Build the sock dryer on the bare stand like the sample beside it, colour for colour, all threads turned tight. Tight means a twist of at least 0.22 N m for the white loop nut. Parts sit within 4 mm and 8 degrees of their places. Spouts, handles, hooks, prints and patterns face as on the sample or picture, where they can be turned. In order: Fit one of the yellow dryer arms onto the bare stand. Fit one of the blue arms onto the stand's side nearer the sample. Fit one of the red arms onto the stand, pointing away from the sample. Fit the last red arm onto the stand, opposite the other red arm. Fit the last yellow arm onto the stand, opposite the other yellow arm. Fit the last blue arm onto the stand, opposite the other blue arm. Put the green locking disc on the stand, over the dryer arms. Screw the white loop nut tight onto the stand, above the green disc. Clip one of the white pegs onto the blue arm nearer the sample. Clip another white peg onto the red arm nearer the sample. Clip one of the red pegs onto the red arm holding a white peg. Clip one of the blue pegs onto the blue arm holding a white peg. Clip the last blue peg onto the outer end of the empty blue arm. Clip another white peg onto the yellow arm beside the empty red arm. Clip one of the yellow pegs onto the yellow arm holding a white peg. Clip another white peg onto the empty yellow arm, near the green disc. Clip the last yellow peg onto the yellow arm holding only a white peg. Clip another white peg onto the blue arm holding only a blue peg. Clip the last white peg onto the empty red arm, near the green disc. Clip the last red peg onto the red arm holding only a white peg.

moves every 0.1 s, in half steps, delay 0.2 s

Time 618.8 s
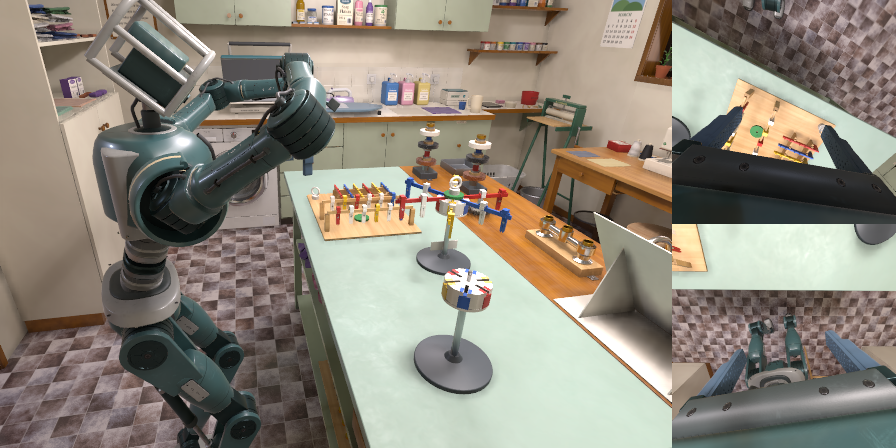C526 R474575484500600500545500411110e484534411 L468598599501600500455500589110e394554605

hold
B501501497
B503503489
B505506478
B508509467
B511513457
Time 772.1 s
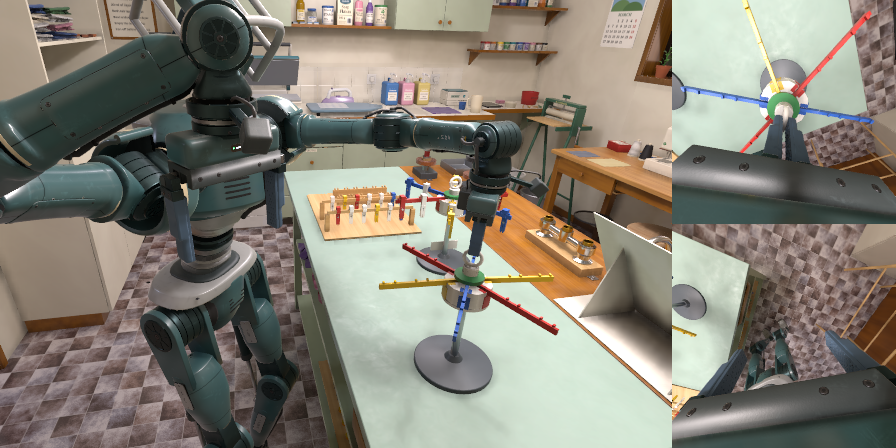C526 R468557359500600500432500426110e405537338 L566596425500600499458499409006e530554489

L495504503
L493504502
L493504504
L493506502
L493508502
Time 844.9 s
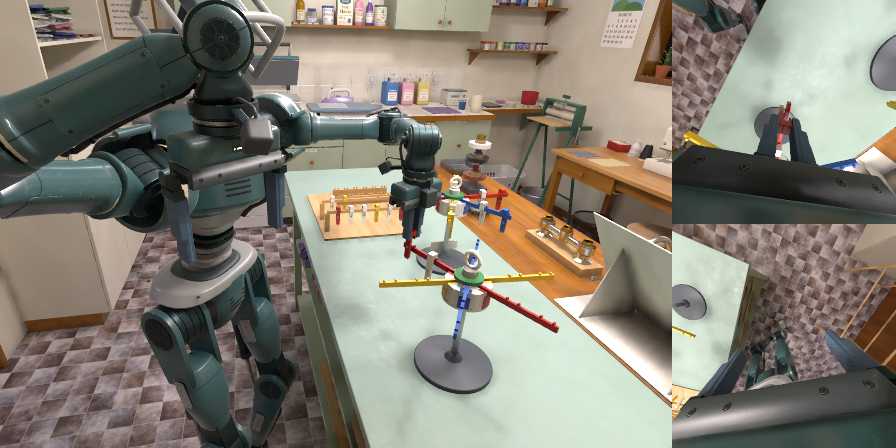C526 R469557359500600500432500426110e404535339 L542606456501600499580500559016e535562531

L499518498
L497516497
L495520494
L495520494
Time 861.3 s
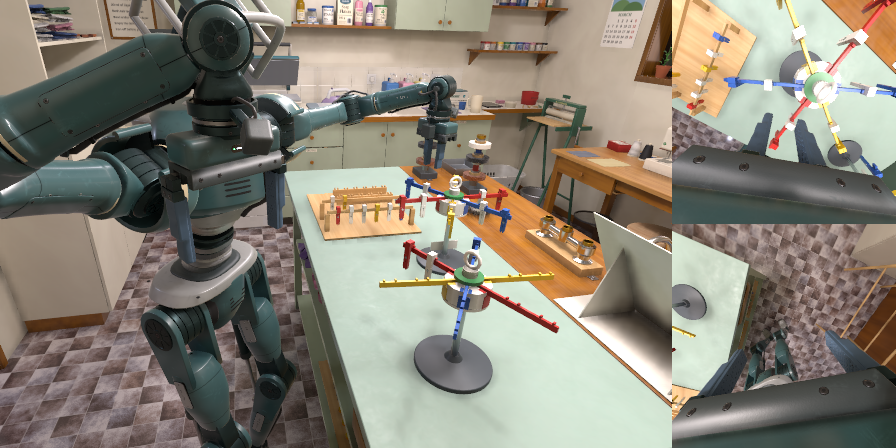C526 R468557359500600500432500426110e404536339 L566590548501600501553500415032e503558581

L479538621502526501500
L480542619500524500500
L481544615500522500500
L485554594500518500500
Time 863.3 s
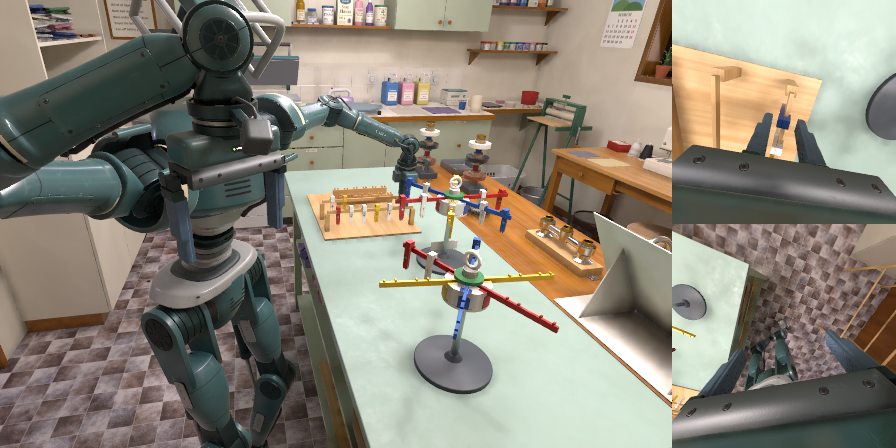C526 R469557359500600500432500426110e404536339 L559644597500600501522501402032e490562588

hold
hold
L500500500500498500468
hold
hold
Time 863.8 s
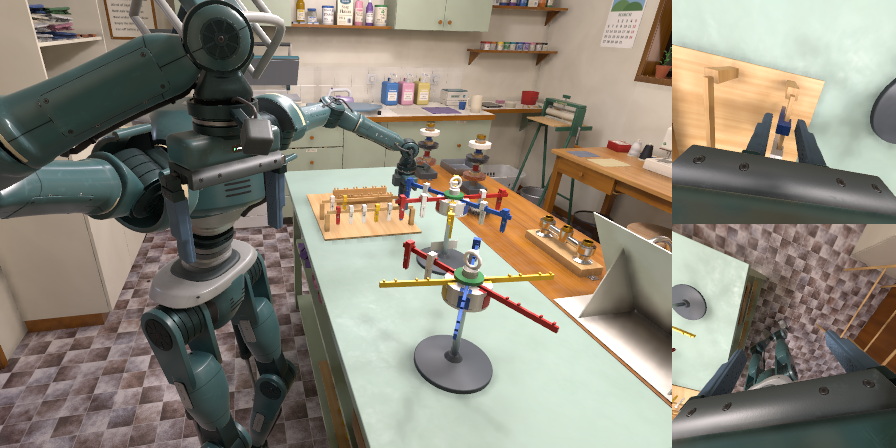C526 R469557359500600500432500426110e404536339 L559646597500600501522501403032e490562588

hold
hold
hold
hold
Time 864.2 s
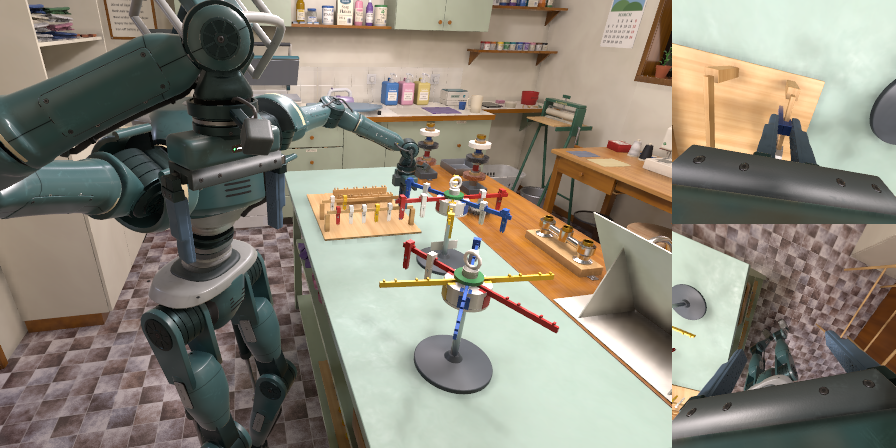C526 R469557359500600500432500426110e404536339 L559646597500600501523501403016e490562588

hold
L499476502
L499450504
L498414506
L498388501
L497376489499504502500
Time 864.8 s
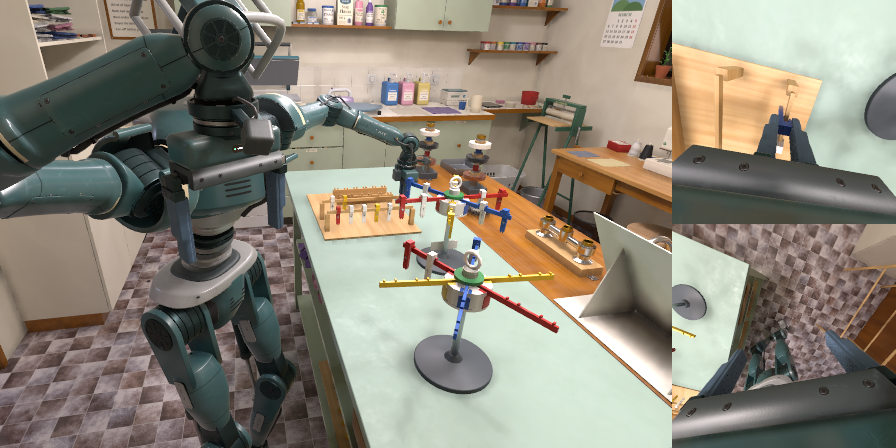C526 R469557359500600500432500426110e404536339 L558633597501600501523501403016e487560589

L498376472499508502500
L496382449500514500500
L495386432500520500500
L493390423499522502500
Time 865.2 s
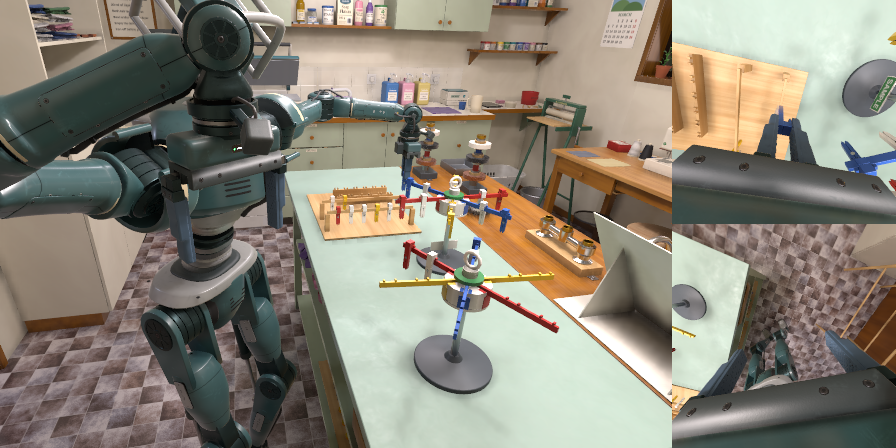C526 R469557359500600500432500426110e404536339 L558610592501600501517501402016e483558591

L493400419499524502500
L493430410499530502500
L493462402499534502500
L491486383498542501500
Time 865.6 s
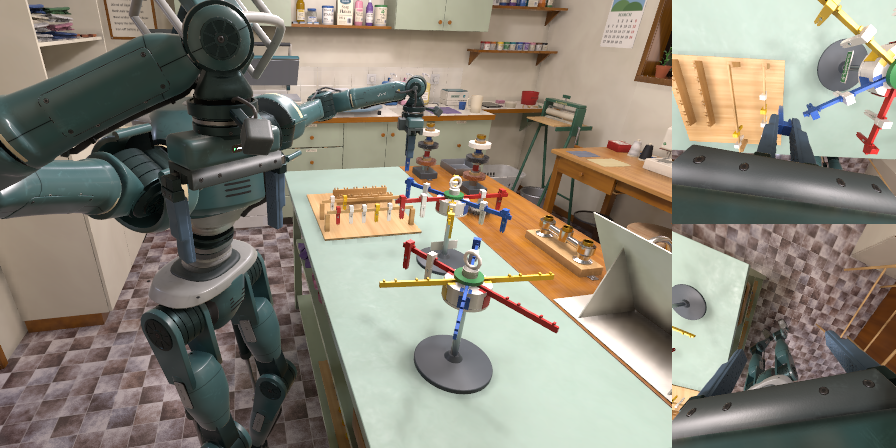C526 R469557359500600500432500426110e404535339 L556590575501600501500501400016e486558590

L490496370498550499500
L488500363500554500500
L489500359499556502500
Re500500500 L489500359499558502500e568502460
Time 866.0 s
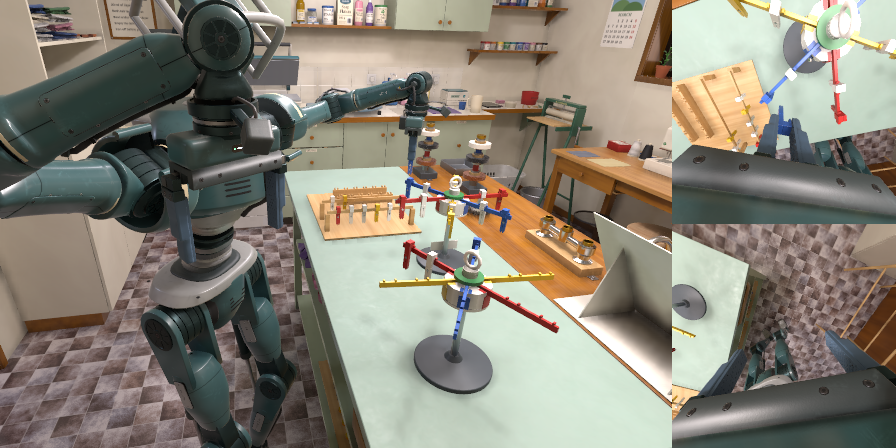C526 R468557359500600500432500426110e404535339 L554588549501600501466502406016e494559586

L489502361499560502500
L488498363498560499500
L486502363498562499500
Re500500500 L489500361498562499500e575494422
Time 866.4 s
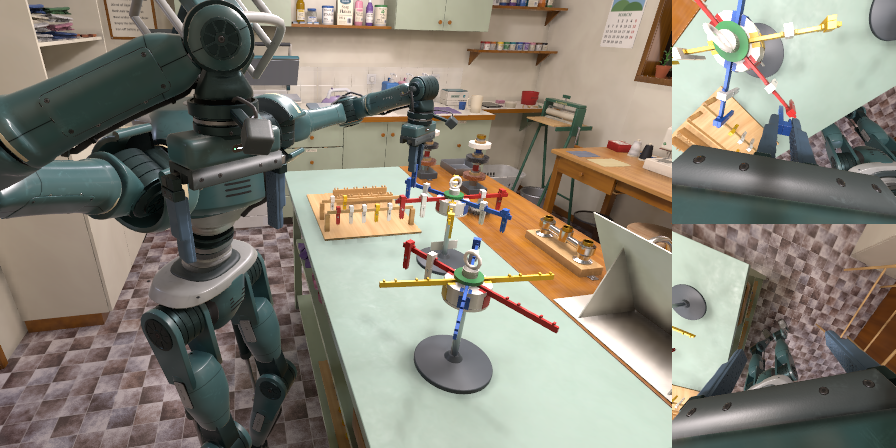C526 R468557359500600500432500426110e404535339 L551588520501600501430501429016e510560575

L489500361499560502500e572478413
L490498364500558500500e566470405
L489500361498558499500e557462400
L488500363498556499500e547466395
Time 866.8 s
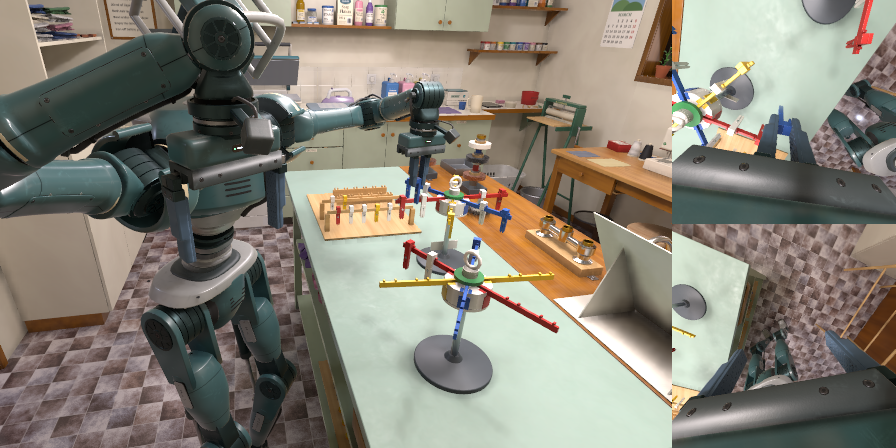C526 R469557359500600500432500426110e404535339 L549588491501600501406501466016e525556557

L489500366500554500500
L491500362500552500500
L489500361498548499500
L488500365498544499500
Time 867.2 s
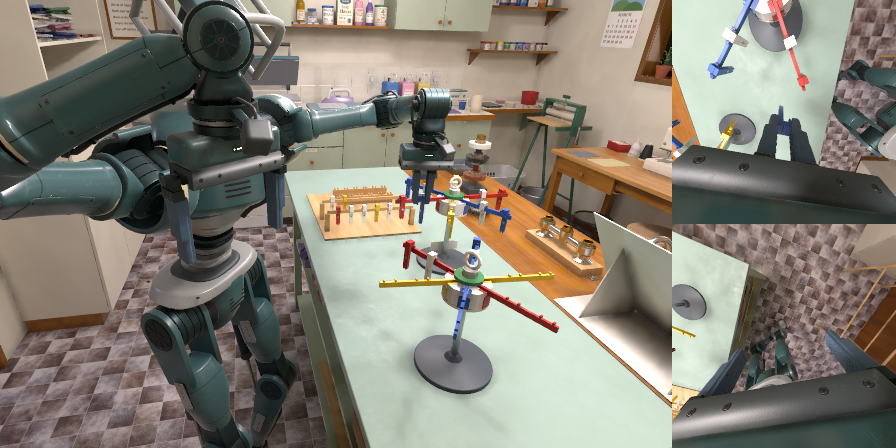C526 R469557359500600500432500426110e404536339 L546588461501600501400500506016e534551532

L489500376498538499500
L493500402498528499500
L496500434498518499500
L499500468
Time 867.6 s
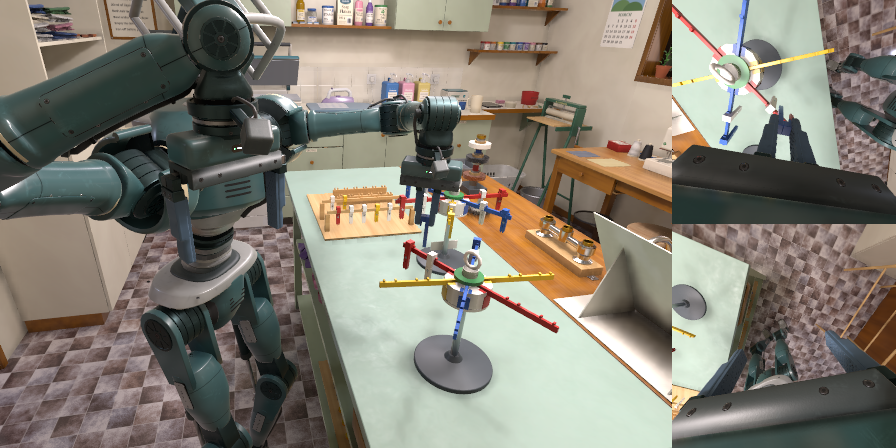C526 R468557359500600500432500426110e404536339 L543588434501600500406500535016e534550508

L501500490500502500500
hold
hold
hold
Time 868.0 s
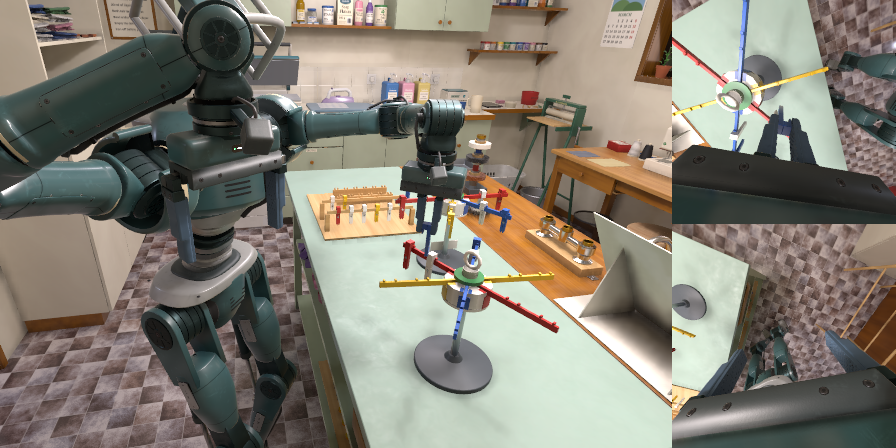C526 R469557359500600500432500426110e404536339 L543588431501600500407500537016e534550503

hold
B501498500
B504494500
B509488499
B514481499
B518474499
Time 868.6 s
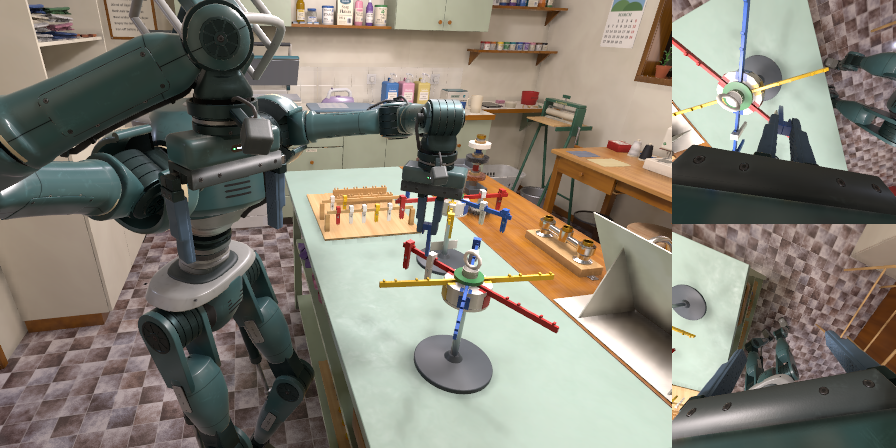C526 R469557358500600500432500426110e405536336 L544588430501600500407501537016e534550501

B521470499
B523467498
B525465498
B525464499
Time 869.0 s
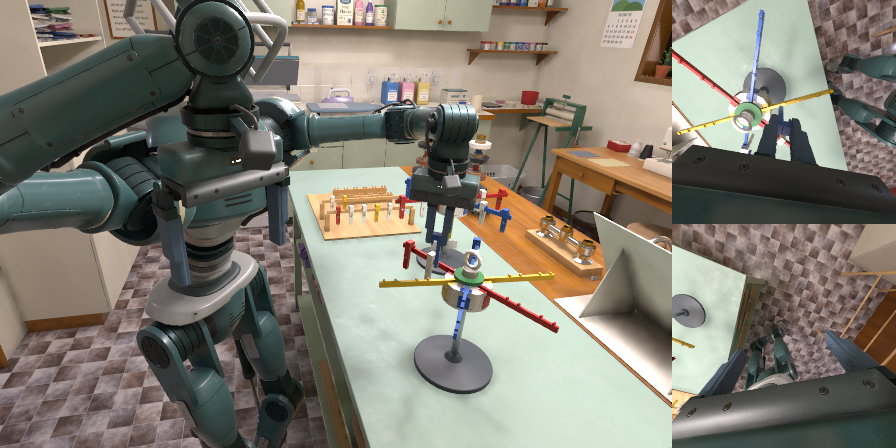C526 R471557344500600500432500427110e407536322 L547588416501600500407501537016e538550486

B525465499
B523468499
B520472498
B516477499
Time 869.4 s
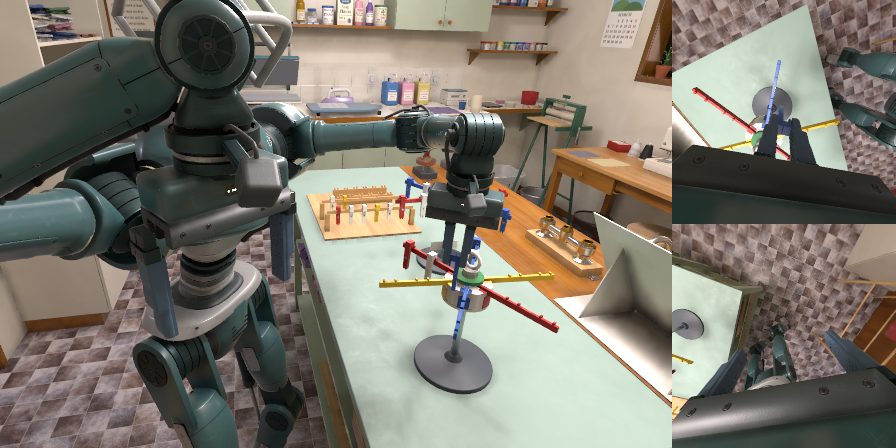C526 R475557326500600500432500427110e411536304 L551588397501600500407500538016e542550468

B512482499
B508489500
hold
hold
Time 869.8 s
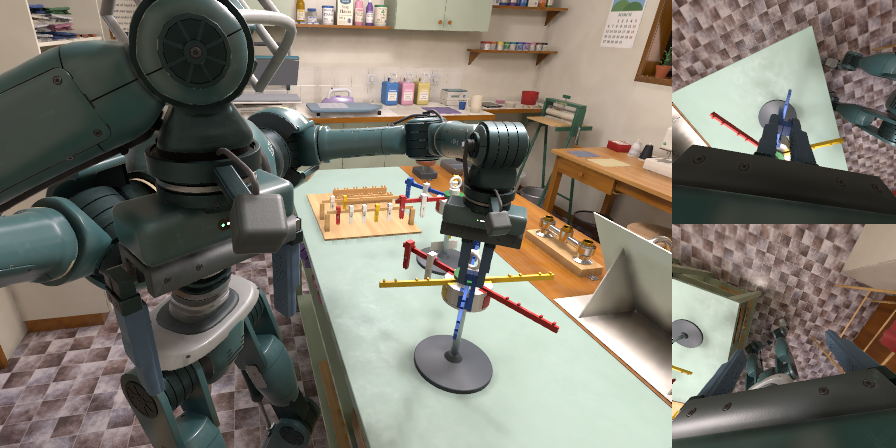C526 R477557314500600500432500427110e412536295 L553588386501600500407500538016e544550458

hold
hold
hold
hold
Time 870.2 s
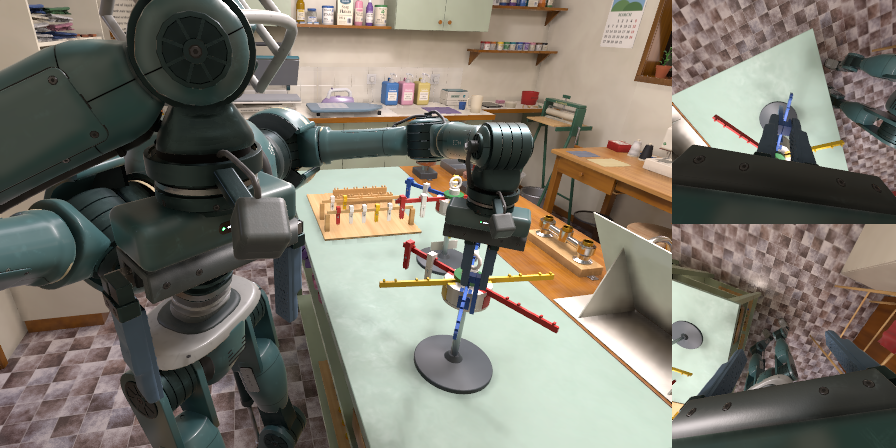C526 R477557315500600500432500427110e413536295 L553588386501600500407501538016e544550458

hold
hold
L499510502
L498520506
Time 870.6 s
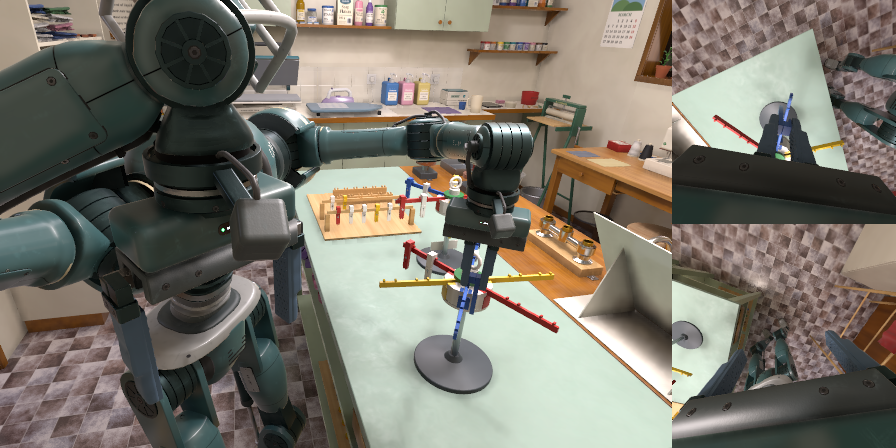C526 R477557314500600500432500427110e413536295 L553588386501600500407500538016e544550458

L498524508
L498522506498502501500
L499514502
L500506500500500500500
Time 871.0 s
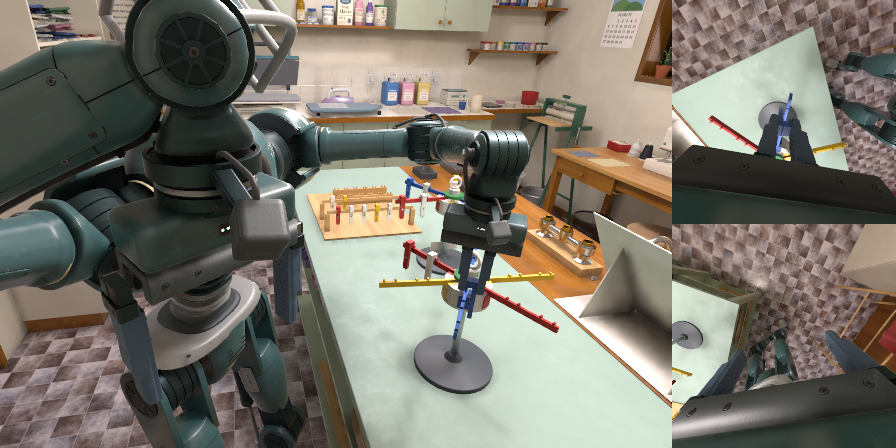C526 R477557314500600500432500427110e413536295 L553592387500600500407500538016e545552460

hold
hold
L496520499
L493540496
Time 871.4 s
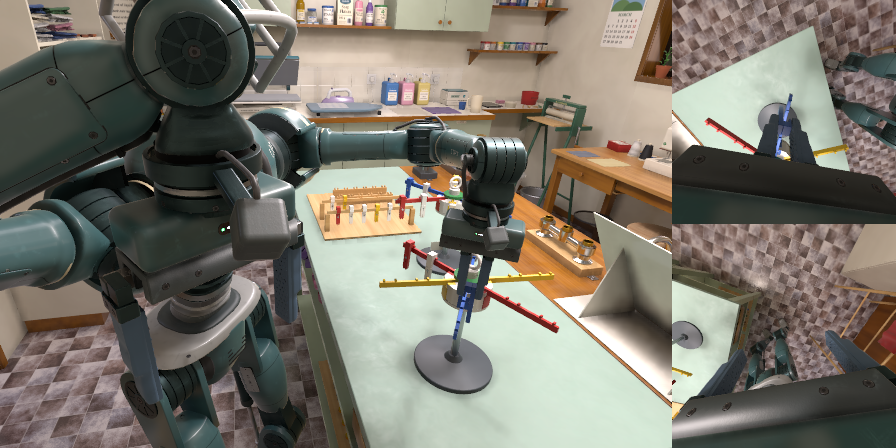C526 R477557314500600500432500427110e413536295 L553593387500600500408500538016e545553460

L492554498
L494552500
L493546502
L493534502
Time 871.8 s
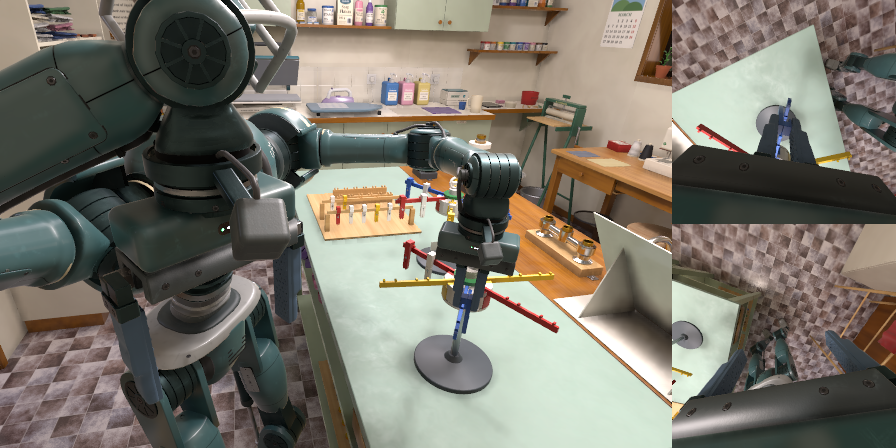C526 R477557314500600500432500427110e413536295 L551602387500600500408500538016e545557460

L496528501
L498522499
L500518500
L500516500
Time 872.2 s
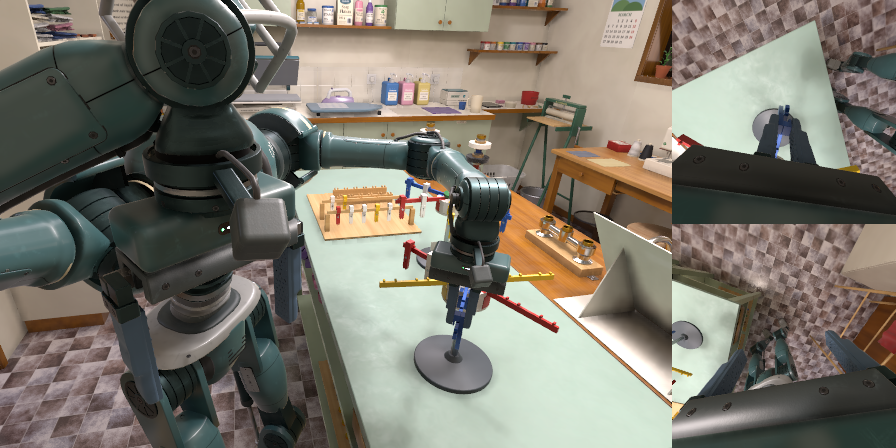C526 R477557314500600500432500427110e413536295 L550609387500600500408500538016e545561461

L500520500
L500522500
hold
hold
